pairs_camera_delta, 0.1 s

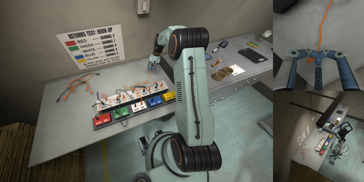R 131 -189 816, -13 62 78, -76 -57 32, 0, tips 0 -9 132, 3 3 133, -7 4 132. Base. Camera 1503, 0 -53 -85

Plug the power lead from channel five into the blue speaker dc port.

position x=+0 y=+0 z=+0 grip=+12 thumb thumb_x=+0 thumb_y=+16 thumb_z=-12 index index_x=-21 index_y=-13 index_z=-23 middle middle_x=+20 middle_y=-12 middle_z=-20
